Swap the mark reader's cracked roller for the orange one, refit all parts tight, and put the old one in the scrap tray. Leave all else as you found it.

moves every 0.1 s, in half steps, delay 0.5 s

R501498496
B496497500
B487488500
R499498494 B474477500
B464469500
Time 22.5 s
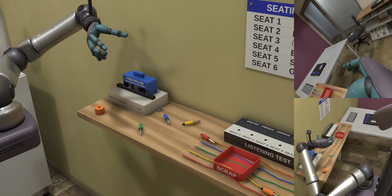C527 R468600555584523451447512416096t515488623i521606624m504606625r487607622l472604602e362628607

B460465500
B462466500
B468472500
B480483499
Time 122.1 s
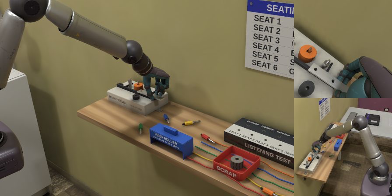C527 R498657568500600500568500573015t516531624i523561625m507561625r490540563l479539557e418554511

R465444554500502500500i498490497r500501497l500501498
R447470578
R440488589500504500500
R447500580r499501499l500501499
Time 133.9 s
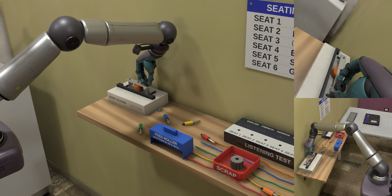C527 R491648581500600500449500586018t515529624i524562625m506562624r490542556l478542551e438572510

R499502496500626498500
R499502496502618498500
R499502496502612498500
R499502496500606498500
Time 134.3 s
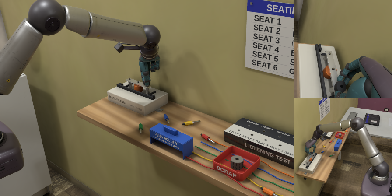C527 R491648582499600499511501599018t515529624i524562625m506562624r490543556l478542551e424558509

R499502496500608498500
R499502496498614498500e377578671
R498500498499614496500
R498498498499604496500
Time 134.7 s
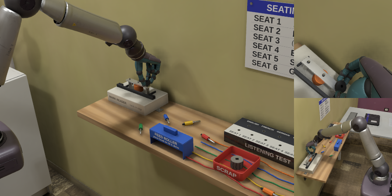C527 R491649582499600499572501570018t515529624i524562625m506563624r490543556l478542551e407551524

R496498497499582496500
R496498497498552498500
R498500498498526498500
R498500498
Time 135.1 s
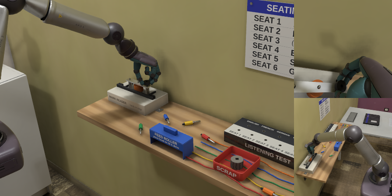C527 R491649582498600501598502518018t515529624i524563625m506562624r490543556l478542551e389560548

hold
hold
R498498498500496500500t501510497i499494498m500496499
R498498498500488500500t500504499i500498499m500498499
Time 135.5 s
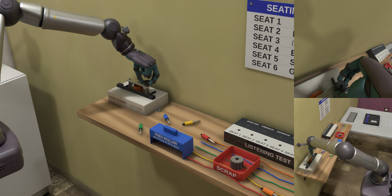C527 R491648582500600500597500476018t515529624i524563625m506563624r490543556l478542551e383570559

R500498498500466500500t500499500i500501500m500501500
R501498496500442502500t500497500i500503500m500503500
R501500496502416502500t500496500i500503500m500504500
R499500496502400502500m500503500
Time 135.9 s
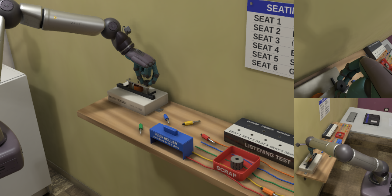C527 R491648582500600500597500474019t515529624i524563625m506563625r490543556l478542551e382571560

R498498498502392500500i500503500m500502500r500499502l500499501
R498494500502392498500r500498504l501498503
R500490500503394496500m501501500r500497505l501498506
R500490500503392496500m501501500r500499506l500499504
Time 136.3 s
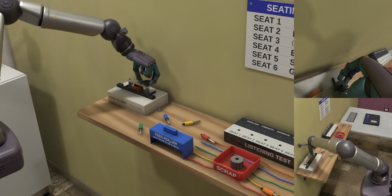C527 R491649582499600499600501500024t515527624i524566625m505566625r490543556l478542551e386563552

R502488500504386499500l500500502
R502490500504376501500r500501503l500500502e617536390
R502492498504366501500r500500502
R502492498506358501500r500500502
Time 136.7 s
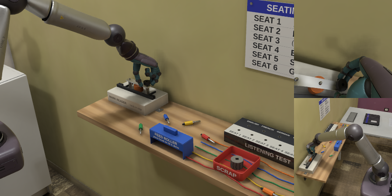C527 R491650581498600498584502555028t515525624i524569625m506568625r490541560l478540554e403552529

R500494498504354503500l501500501
R501496496504358503500r500499501
R501498494502374502500
R501500494502398502500t499500500l500499501
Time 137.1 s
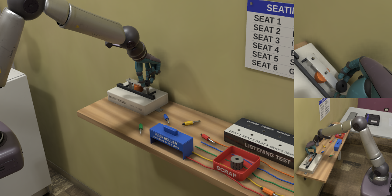C527 R491649582500600498534502594029t515525624i524569625m506569625r490541564l478540558e420555511

R499502494499436504500
hold
R497500496500488502500
hold
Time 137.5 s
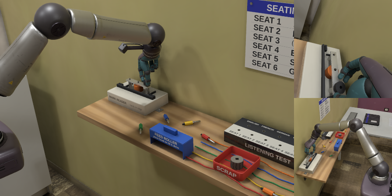C527 R491648582501600500459501591030t516524624i524569625m506569625r490540566l479540559e436571509

hold
hold
hold
hold
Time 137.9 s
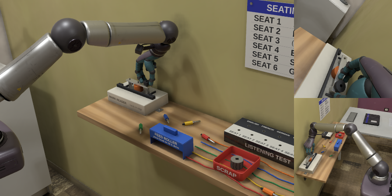C527 R491648581500600500435500576030t515524624i524569625m506569625r490540566l478539559e441579513

Rt500504500i500496500m500496500
hold
Ri500496500m500496500
Rt500503500i500496500m500496500
Rt500499500i500496500m500496500
Ri500495500m500501500
Rt500504499i499499499m500499499
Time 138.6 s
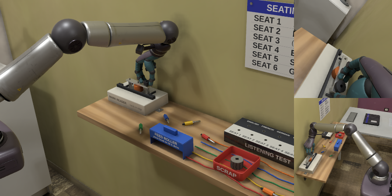C527 R491648581500600500435500576026t515526624i524567625m506567625r490540566l478539559e441579513

Rt500510498i499497498m500496498r500501498l501501498
Rr500500497
Ri499496499r500500497l501501497
R498498498500504500500i499495499r500500497
R498498498500518500500m499495498r500500497l500500498
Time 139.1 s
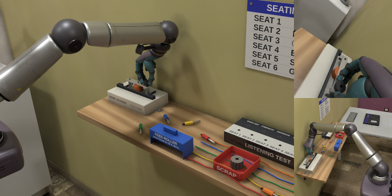C527 R491648582500600500435500576022t515527624i524562626m507564625r490540566l478539559e441579513

R498498498500538500500r500500497l500500498
R500498498500564500500t501508498r500500497l500500498
R500498500500586500500
R500498500500608498500m500496499r500501497l500501498
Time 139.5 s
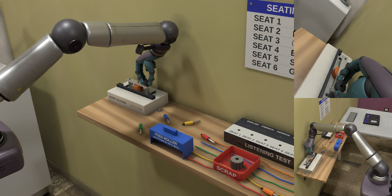C527 R491648581500600500435500576020t515529624i524563625m507564625r490540563l479540556e441579513

R498498498500624498500e412402492
R498498498500634498500
R499498496500636498500t501509498r500501499l500501498
R499498496500630498500t502511498m500495499
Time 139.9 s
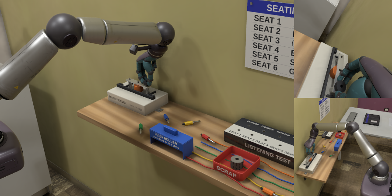C527 R491648582500600500459500591019t515529624i524562625m506563625r490540559l479540554e437571509

R499500496500622498500t502512497i499495499m500494498r500501499
R499500496500614498500t503512496i499494498r499501499
R498500498500608498500t502512497m500493497r499501499
R500500498500606498500t502511497
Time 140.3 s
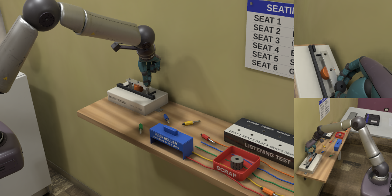C527 R491649582499600499527501596019t514528624i524562625m506563625r490541557l478541552e423557509

R500498498498612498500r500501500
R500498498498618498500e380586674
R498496500497612496500
R498494500497598496500
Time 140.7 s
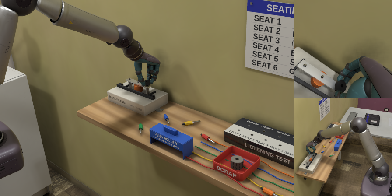C527 R491649581499600500580501561019t515530624i524563625m506564625r490542556l478542551e406551525

R498494500497568496500
hold
hold
hold
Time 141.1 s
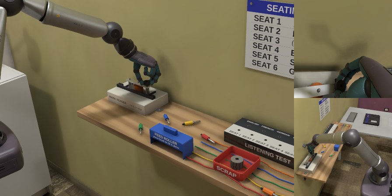C527 R491649581498600501600502504019t516529624i524563625m506563624r490543556l478542551e388561549

hold
hold
hold
hold
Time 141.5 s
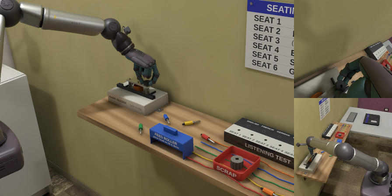C527 R491649582500600500597500474019t515529624i524562625m506563625r490543556l478542551e383570559

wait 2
R498496498500496500500t501507498i499496499m500496498
R498496498500490500500t500501500i500499500m500499500
R498496498500466500500t500498500i500502500m500502500
R501498496500442502500t500496500i500504500m500504500
R501498496500416502500
R501500496500400502500t500498500i500503500
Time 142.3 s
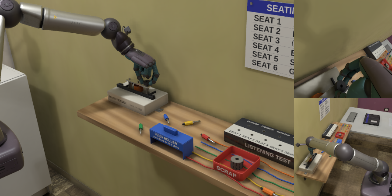C527 R491649582500600500597499475019t515529624i524563625m506564625r490543556l478542551e383570559

R498498498502392500500i500502500m500501500r500500503l500499501
R498496498502392498500i500502500m500501500r500499504l501498505
R498492500502394498500r500496505l500498504
R500490500502392498500r500498506l501499506
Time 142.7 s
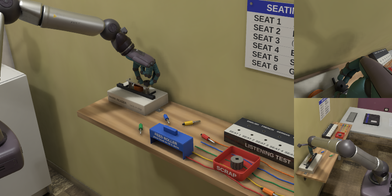C527 R491649582499600499600501500026t515526624i524566625m506567625r490543556l478542551e386562552

R500490500504384501500r500500504e616514370
R500492500504376501500r500501503l501500504e618536388
R500494500506366501500r500500502e618560415
R500494500506358501500
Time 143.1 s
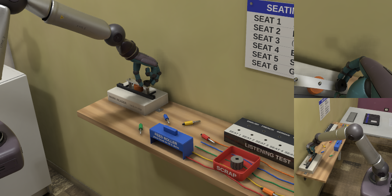C527 R491649581499600498584502555029t515525624i524569625m506569625r490541560l478540554e403552529

R500496498504354503500
R501498496504356503500
R501500494502372502500
R499500494501398504500
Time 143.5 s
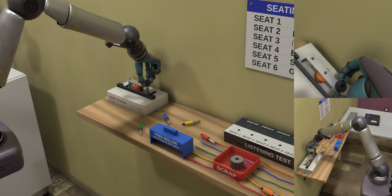C527 R491649582500600498534502594029t515525624i524569625m506569625r490541565l479539559e420555511

R497502494499436504500
hold
hold
R498498498500496500500
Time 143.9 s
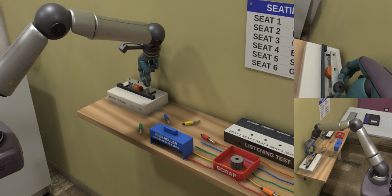C527 R491648582501600500458501591030t515524624i524569625m506569625r490541566l479539560e437571509

hold
hold
Rt500501500i500498500m500498500
Rt500504500i500496500m500495500
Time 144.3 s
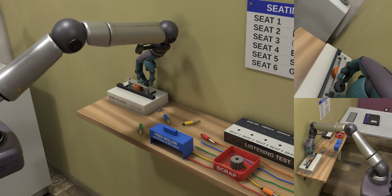C527 R491648581500600500435500576029t515524624i524569625m506569625r490541566l479539560e441579513

Ri500496500
Rt500504500i500496500m500495500
Rt500501500i500496500m500495500
Rt500498500i500495500m500501500
R498500498t500503500i499499500m500498499
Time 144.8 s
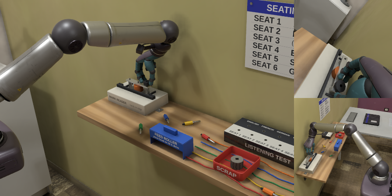C527 R491648581500600500434500575026t515526624i524567625m506567625r490541566l479539560e441579513

Rt501509498i499498499m500496498r500500498l500500498
Rt501511497i499496498m500495498r500500497
R498500498500510500500i499494498m500494498l501500497
R498498498500526500500t500509498r500500497
R498498498500550500500r500500497l501501498
R498498498500574500500l500500498
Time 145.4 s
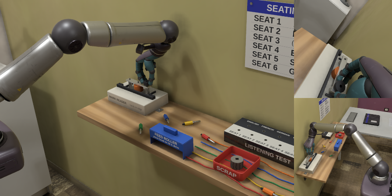C527 R491648582500600500434500576021t515527624i524563626m506564625r490541566l479539559e441579513

R498498498500598500500i499496499r500500497l500500498
R498498498500618500500
R498498498500632498500r500501497l500501498
R498500498500638498500
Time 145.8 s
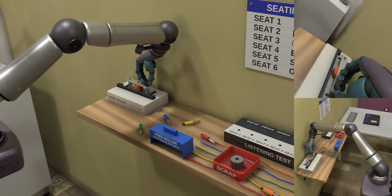C527 R491648581500600500440500580019t515528624i524563625m507563625r490540562l479540556e440576511

R499500496500634498500t502512497i500495499m499494498l500501498
R499500496500626498500t503514497m499493498r500501499l500501498
R499500496500618498500t503514496i499494498m499492497
R498500498500610498500r499501499e382486632
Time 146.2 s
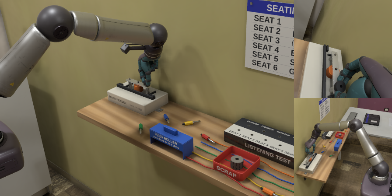C527 R491648582499600499489501599020t514528624i523562625m507563625r490540559l479540554e430562507

R498500498500604498500r499501499
R498500498498606498500
R500498498498612498500
R500496498496616497500
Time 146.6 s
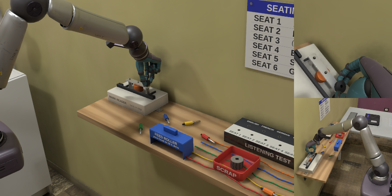C527 R491648581499600499558501582019t515529624i524562625m506563625r490542557l478541551e413552516

R498496500497606496500
R498494500497586496500t499513497
R498496500497556496500
Ri499494499m500493498
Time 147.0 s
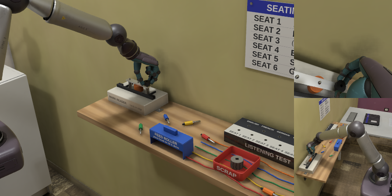C527 R491649581498600501593501536018t516529624i524563625m506563625r490543556l478542551e395555539

Rt500510497i500496499m500495498
hold
hold
R498498498500496500500t501509498i499497499
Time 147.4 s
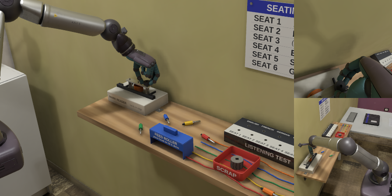C527 R491648582500600501598500482019t515529624i524562625m506563625r490543556l478542551e384568557

R498500498500488500500t500504499i499499499m500498499
R498500498500466502500t500499500i500501500m500501500
R498500498500440502500t500497500i500502500m500502500
R501500496502416502500t500495500i500504500m500504500
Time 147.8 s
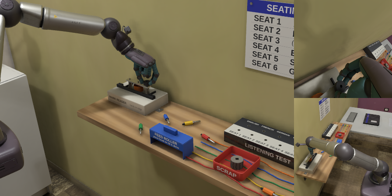C527 R491648582501600500597499474019t514529624i524562625m506563625r490543556l478542551e383569559

R501502496502402500500m500504500
R498498498502396500500t500499500i500503500m500504500
R498494500502396498500i500502500m500502500r500498503l500499501
R498492500502398498500r500498506l501498505
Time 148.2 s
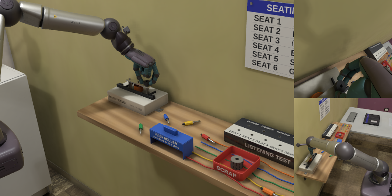C527 R491648582500600499599500483022t515528624i524564625m506564625r490543556l478542551e385565555

R500490500502396498500i500501500r500499504l500499504
R500490500502388498500r500500502l501498504e614512370
R502490500504378501500r500500502l501498503e616536386
R502492500504368501500l501499503
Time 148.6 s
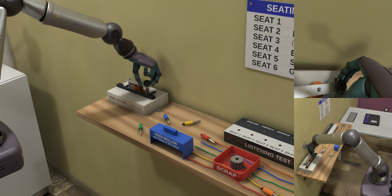C527 R491650581498600499594502534030t515524624i524568625m506569625r490543556l478542551e398553535

R502492498506360501500r500500502
R500494498506354503500r500500502
R501496496504354503500r500500502l500500501
R501498494502368502500r500500502
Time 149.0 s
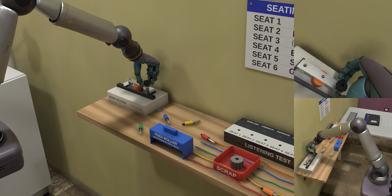C527 R490649581500600497560502580030t515524624i524569625m506569625r490541561l478539556e416553514

R501500492502390502500l500501501
R499502494499428504500
hold
R496500497500486502500
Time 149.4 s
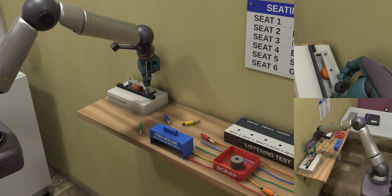C527 R491648582501600499489501599030t515524624i524569625m506569625r490541564l479539558e433566507

hold
R498500498500498500500
R498500498
hold
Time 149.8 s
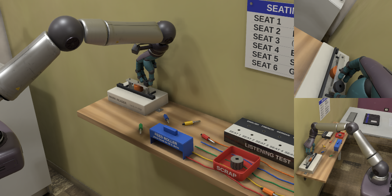C527 R491648582501600500437500578030t515524624i524569625m506569625r490541566l478539559e442579512

Rt500504500i500496500m500495500
hold
Rt500504500i500496500m500495500
Rt500499500i500496500m500495500
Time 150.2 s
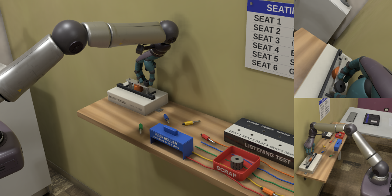C527 R491648581500600500434500575030t515524624i524569625m506569625r490541566l478539559e442580513

Ri500496500m500495500
Ri500496500m500500499
Rt500503500i499499500m500498499
Rt501509498i499498499m500496498r500500499l501500499
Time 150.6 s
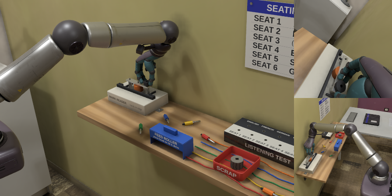C527 R491648581500600500434500575024t515527624i524566625m506565625r490541566l478539559e442580513

Rt501511497i499496498m500494498r500500497l501500497
Rt501510498
R498498498500508500500i499495499m500494498r500500497l501500497
R498498498500524500500r500500497l501500498
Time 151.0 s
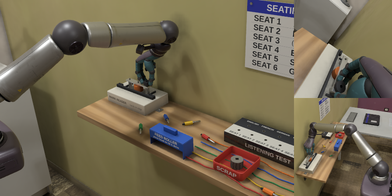C527 R491648582500600500434500575022t515526624i524562626m506563625r490541566l478539559e442580513

R498498498500546500500l500500498
R498498498500570500500r500500497l500500498
R498498498500594500500
R498498498500614498500r500501497l500501498
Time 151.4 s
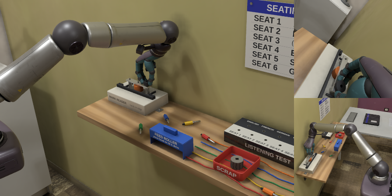C527 R491648582500600500435500576020t515528624i524562625m506562625r490541563l479539556e442580513

R498498498500628498500
R498500498500636498500t501511498m499494498r500501498l500501498e394406522
R498500498500636498500t501512497m499493498r500501498
R499500496500628498500t502514496i499495498m500492497l500501499
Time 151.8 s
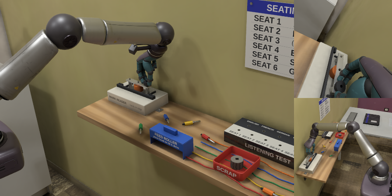C527 R491648582500600499462500592020t515527624i523562625m507562625r490540559l479540554e437571508

R499500496500620498500r500501499
R499500496500612498500i499494498r500501499
R498498498500606498500m499491496
R498500498500604498500
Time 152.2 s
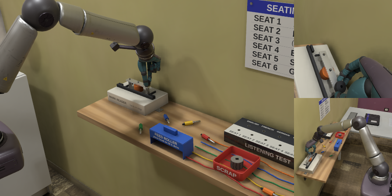C527 R491649582499600499531501595019t514528624i523562625m506562625r490542557l478541552e422556509

R498498498498608498500
R498498498498614498500
R498496500497608496500e406596649
R498494500497594496500
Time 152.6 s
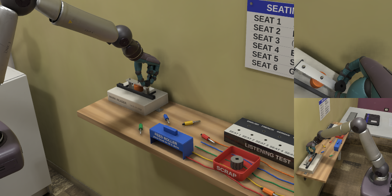C527 R491649582499600500582501558019t515529624i524562625m507563625r490543556l478542551e405551525

R498494500497564496500
Rt500511498i500495499m500493498
Rt500509498i500496499m500494498
hold
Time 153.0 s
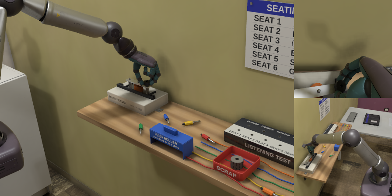C527 R491649581498600501600501502019t515528624i524562625m506562625r490543556l478542551e388560549

hold
hold
R498498498500496500500t500505499i499498500m500496499
R498498498500488502500t500501500i500499500m500499500
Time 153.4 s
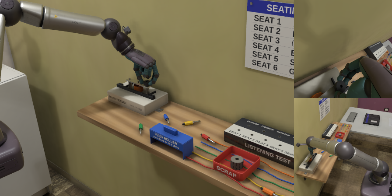C527 R491649582501600500597500474020t515528624i524562625m506562625r490543556l478542551e384569558

R498500498500466502500t500498500i500502500m500502500
R498500498500442502500t500496500i500504500m500504500
R498502498500418502500t500495500i500504500m500505500
R499502496502402500500t500497500
R501500496502396500500t500499500i500503500m500503500r500499502l500499502
